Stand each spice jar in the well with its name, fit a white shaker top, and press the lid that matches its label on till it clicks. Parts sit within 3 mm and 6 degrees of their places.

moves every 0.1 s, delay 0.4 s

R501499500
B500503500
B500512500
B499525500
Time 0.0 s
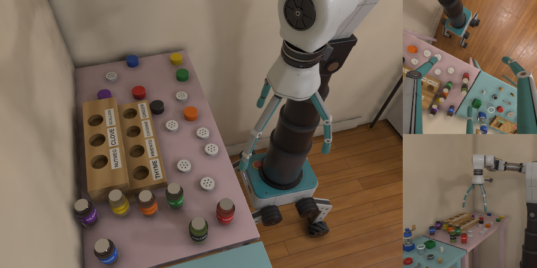C552 R537630352500600500521500402175t500404700i583548700m417548700e497564435

B498538500
B498549500
B498558500
B498564500
R501500498 B497567500
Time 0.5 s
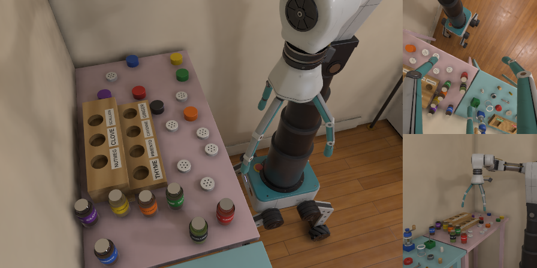C552 R538630346501600499521499402175t500404700i583548700m417548700e500564426

B497567501
B497565501
B498562500
B498556500
B499548500
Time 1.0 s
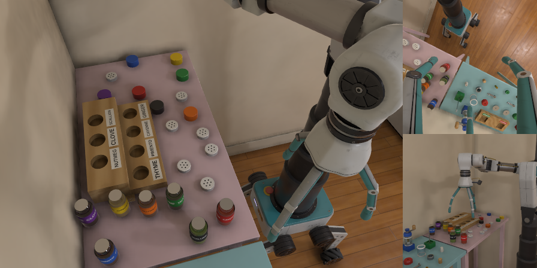C552 R547631311500600500521500402175t500404700i583548700m417548700e509564394

B499538500
B499527500
B499514500
hold
hold
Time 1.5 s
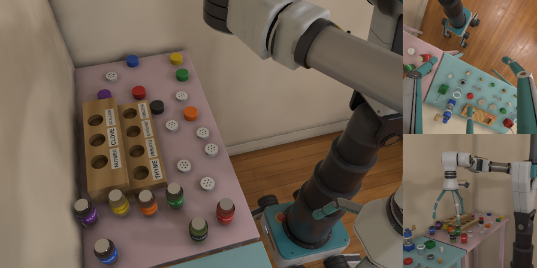C552 R554631284500600501521501402175t500404700i583548700m417548700e514564369

hold
hold
hold
R501500498 B500500500
R493498504t500506500i495497500m505497500
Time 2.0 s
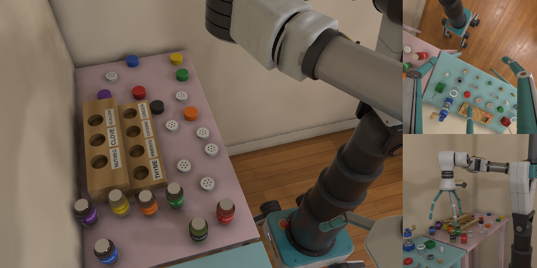C552 R554630283500600500521500402175t500404700i583548700m417548700e514564367

R482496514t500512500i490494500m510494500
R467500525t500512500i490494500m510494500
R456506532t500511500i491495500m509495500
R449512538t500511500i490495500m510495500
R446516540500499500500t500511500i490495500m510495500
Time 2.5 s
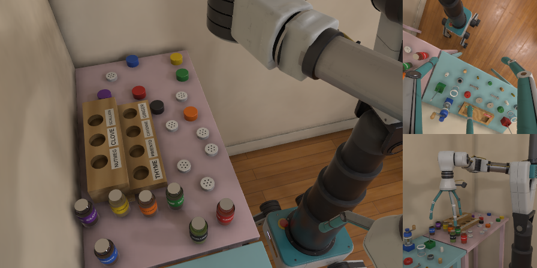C552 R553630283500600500521500402166t500411700i578545700m422545700e514564367

R445518540t500511500i491495500m509495500
R445519540t500511500i491494500m509494500
R445520539t500511500i491494500m509494500
R446520539501499501500t500511500i490494500m509494500
R446521539t500511500i490494500m510494500e486509548
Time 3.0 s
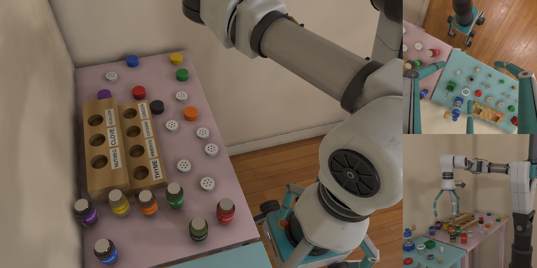C552 R533634298500600500522499402130t500429700i562536700m438536700e503568385

R446521539t500511500i490494500m510494500
R446522538500499500500t500511500i490494500m510495500
R447522538500499500500t500512500i490494500m510494500
R447524538t500512500i490494500m510494500
R447524537501499501500t500510500i490494500m510494500
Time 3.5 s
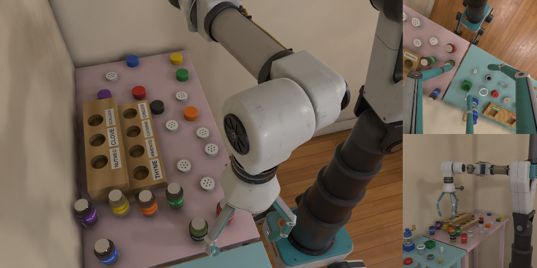C552 R511643314500600500523500403094t500447700i547527700m453527700e497573404

R447525536i495498500m505498500
R448527536t500501500i499500500m501500500
R449529536500499501500t500508498i492495498m509495498
R450532535t500501500i498499500m502498500
R454535533m501499500
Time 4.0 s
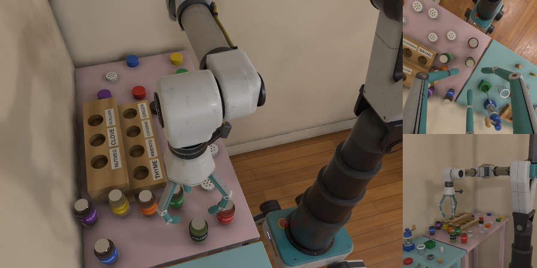C552 R490652329500600500524500403061t500464700i532518700m467519700e495578421

R461535528e502514517
R473532520
R483525512
R493516505
R498508501
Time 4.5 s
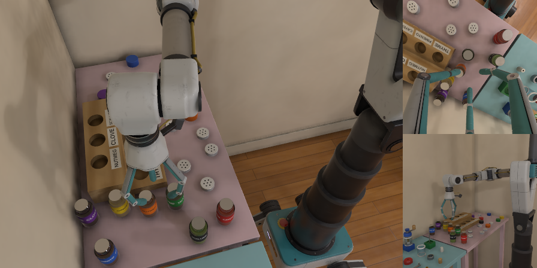C552 R471666343500600500525500403056t500466700i530517700m470517699e496585431

hold
hold
hold
hold
hold
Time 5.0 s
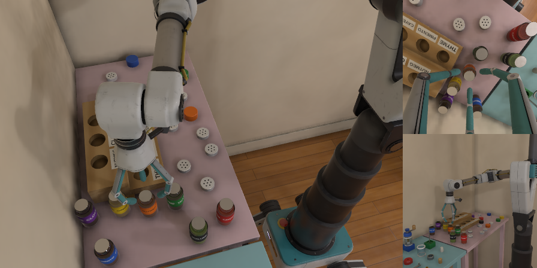C552 R466673347500600500525500403056t500466700i530518700m470517699e496587433

R502498499
R503498499
hold
R502498499
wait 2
R500505499500499500500
R498512499
R498520500
R499524500
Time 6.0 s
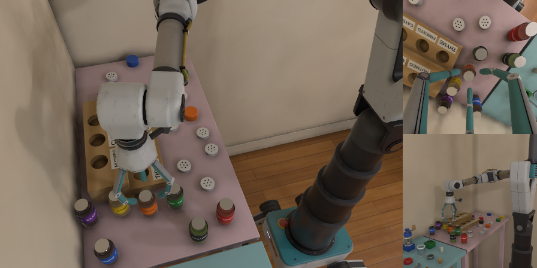C552 R466672346500600500525500403056t500466700i530518700m470517699e496587433

R501523500
R501520499t500503500i497498500m502499500
R501513499t500509500i492495500m507496500
R501508499t500511500i490494500m510494500
Rt500508498i490494498m510494498
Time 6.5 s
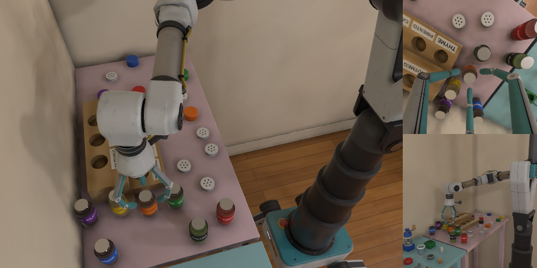C552 R466680347500600500526500403056t500466700i530518700m470517699e497591432

Rt500518494i478487492m522487492
Rt500528490i465480485m535480485
Rt500530489i463479483m537479483
hold
Rt500528491m536478484
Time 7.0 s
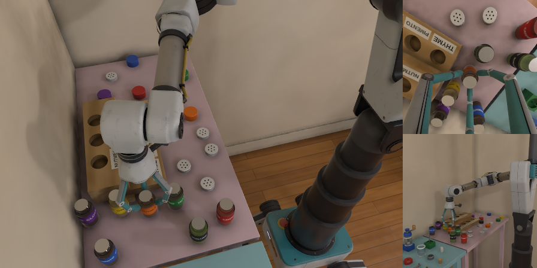C552 R465683346500600500526500403039t500475699i522512699m477513699e497593431

R501494500t500527491
R501483500
R499466501500499500500
R496449503500497500500e496473507
R490439509500494500500e496466510
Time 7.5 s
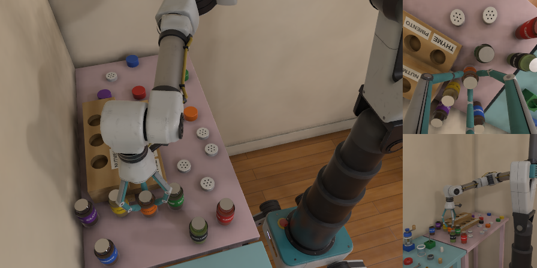C552 R465683346500600500526500403037t500477698i521513699m478514699e497593431

R481436516500491500500
R470445524500488499500
R460461533499486499500
R452478539499485499500i463480483m536477483
R448494543499485499500
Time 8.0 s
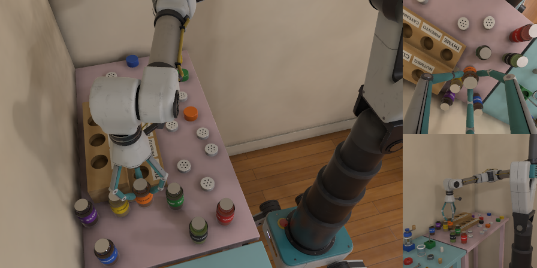C552 R462666349500600500530500405037t500477698i521513699m478514699e496583435

R448503542499486500500
R451509540500488500500e501502504
R459510534500490500500
R469510526500493501500
R480507516500495501500
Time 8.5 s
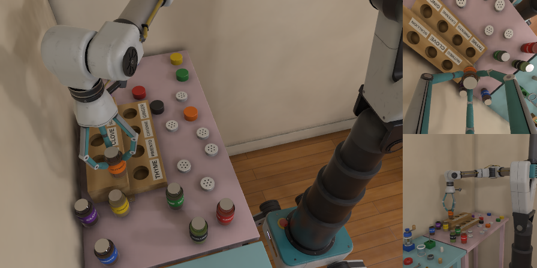C552 R444657364501600498548498412037t500477698i521513699m477513699e496579441

hold
R497501503
hold
hold
hold
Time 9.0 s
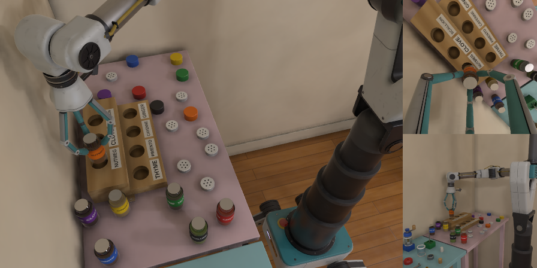C552 R432661374502600498557497418037t500477698i521513699m477513699e496580441

R501504500500500501500
R501509501
R501514501t500526492i464479483m537478483
R501515500
R501514499
R502513499
R502512499
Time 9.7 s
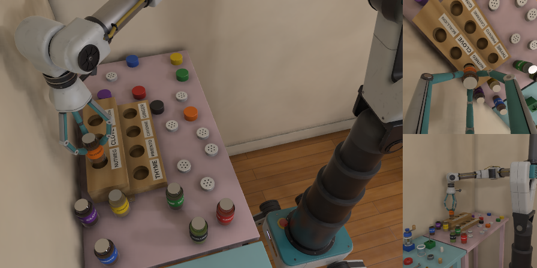C552 R431663375501600498557498418037t500477698i521513699m477513699e497582441

R502511500
R501508500
R501506500
hold
hold
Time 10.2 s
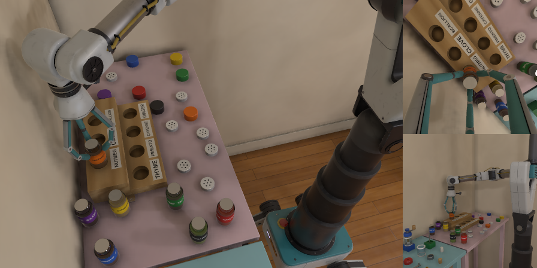C552 R431669375501600498557498418037t500476698i521513699m477513699e497585440

hold
R502500499t500513496i481489493m520488493
R502499499t500499500i500500501m500500501
R502498499i501500500m499500500
Rt500499500i501501500m499501500
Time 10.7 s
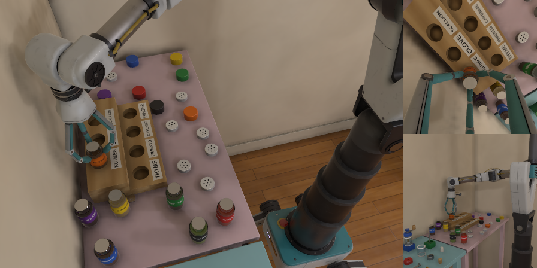C552 R431671375501600498557498418039t500475698i522513699m477513699e497586440

Rt500499500i501501500m499501500
R501496499t500498500i502501500m498501500
R501487499t500492501i507504500m494503500
R502476499i506503500m495503500
R508465495m497502500e500482505
R516460490
R531465480i501500500
R544476471
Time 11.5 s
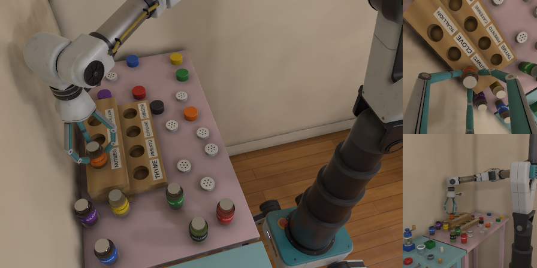C552 R431668375501600498557498418054t500467699i529517699m470517699e497585440

R553490464501501500500
R557499461
R558506460e499502493
R559510460
R559513461
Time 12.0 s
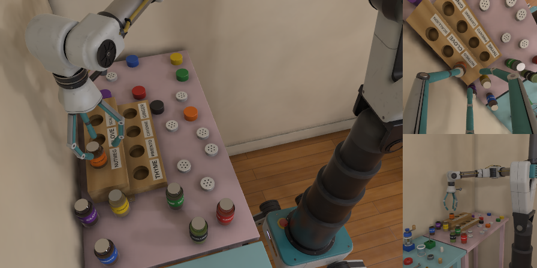C552 R442657367500600498557498418056t500466699i530517699m470517699e497579443

R559514461501500500500
R558516461
R558516461
R558517461
R557517461
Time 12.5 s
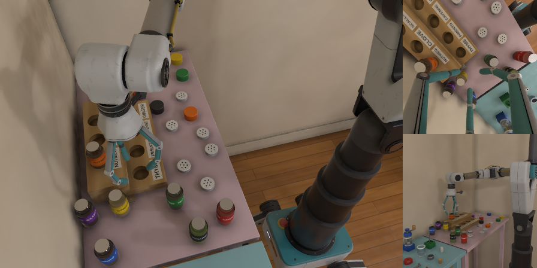C552 R465661351500600499556499417056t500466699i530517699m470517699e496581438

R555518463
R550517467e501510470
R540515474e502509475
R528512481
R517507489500500500500
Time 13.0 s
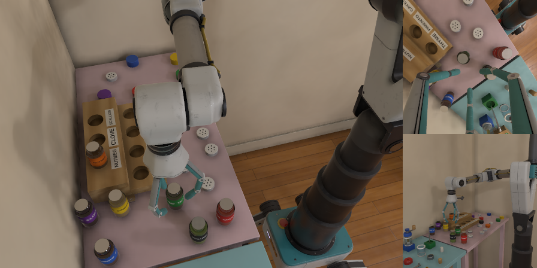C552 R487668336500600500556500417056t500466699i530517699m470517699e495586427

hold
R504501498
hold
hold
hold
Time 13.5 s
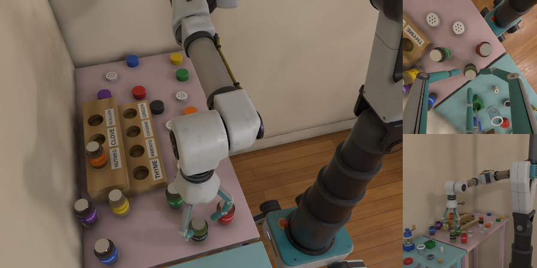C552 R497673328500600500556500417056t500466699i530517699m470517699e496589419

hold
R500505500
R500512501
R500520501
R500524501
R501522500
R501518499t500502500i498499500m502499500
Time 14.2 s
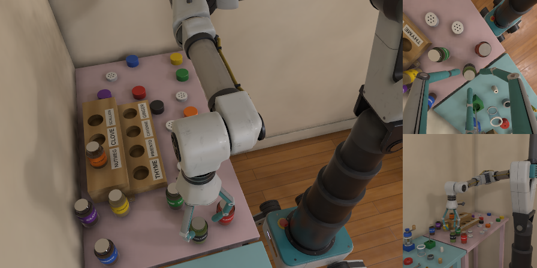C552 R497674329500600500556500417056t500466699i530517699m470517699e496590419

R502513499t500508500i493496500m507496500
R501508499t500512500i490494500m510494500
R501504499t500503499i495497499m505497499
Rt500511497i484491495m516491495
Rt500522492i471484488m529483488
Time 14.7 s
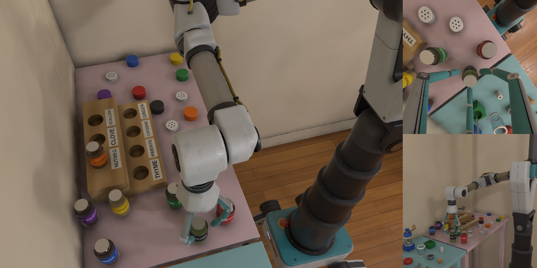C552 R497683329500600500556500417051t500468699i528516699m472516699e497595419

Rt500529490i464480484m536479484
hold
hold
R501488500i465479485
R500476501
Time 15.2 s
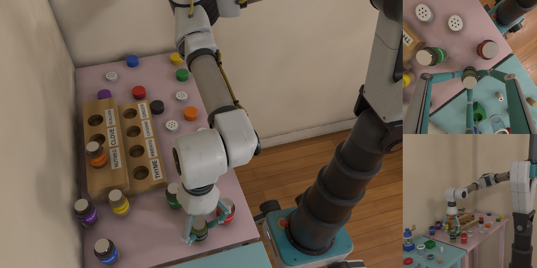C552 R497684329500600500556500417037t500476698i522513698m478513698e497595419

R495457505
R491445511
R483440518e494465522
R476443527e496466530
R469451535e498471536
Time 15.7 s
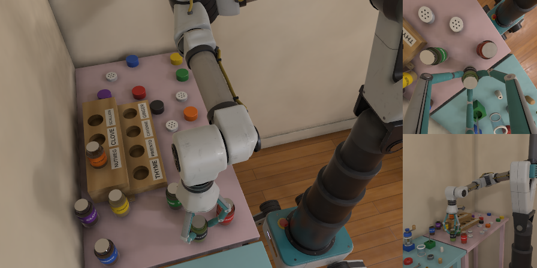C552 R497678329500600500556500417037t500476697i522513698m478513698e497592420

R463459541500500499500e500475539
R459471545
R455478548
R454486550
R453492551
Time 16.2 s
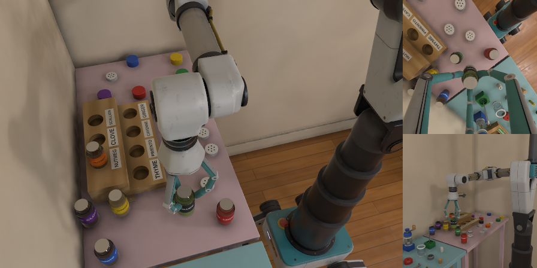C552 R487658340500600500556500417037t500476697i522513698m478513698e495580432

R453497551
R453501551t500526492m536480485
R453504551e509500531
R454506551500500500500e508501526
R454507551e508502523
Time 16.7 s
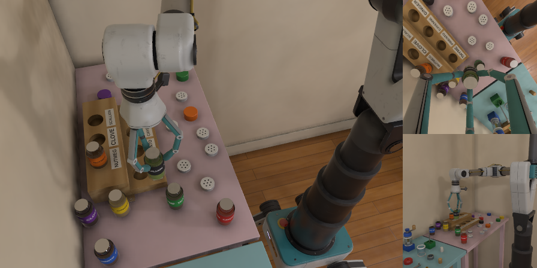C552 R469652360501600499556499417037t500476697i522513698m478513698e498577448

R453507551e507503519
R453507551e505503514
R453507551e505503512
R454507550e503504507
R454507550500501501500e503505505
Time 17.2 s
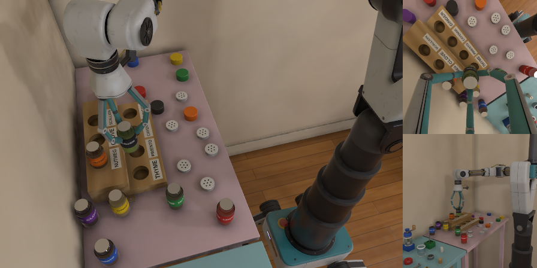C552 R450655381501600499556498417037t500476698i522513698m478513698e501578458

R456508548e500505499
R460509544e498504495
R469508534500500500500i464479484
R478507525
R488504514
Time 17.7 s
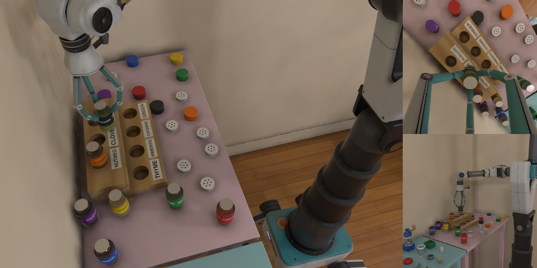C552 R431658402501600499556498417037t500476698i522513698m478513698e502579461

R495501506500500501500
hold
hold
hold
R501503498501500501500
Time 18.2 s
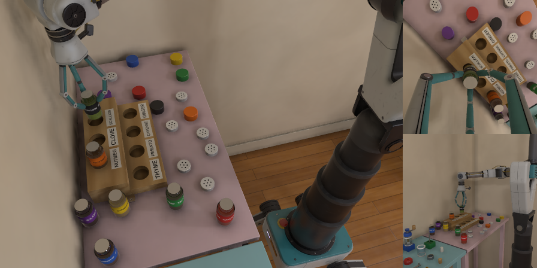C552 R422662412502600498556497417037t500476698i522513698m478513698e501580459

R500509498
R500513498
R501515498
R501514499
R502514499
R502512499
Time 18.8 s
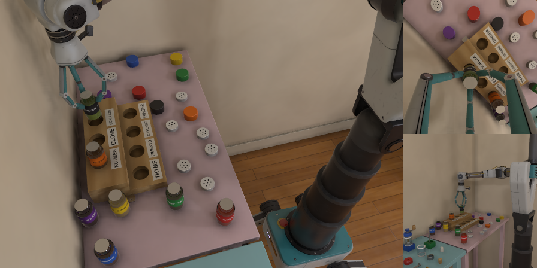C552 R422663412501600499556499417037t500476698i522513698m478513698e501581458

R502510499
R501507499
R502505500
hold
hold
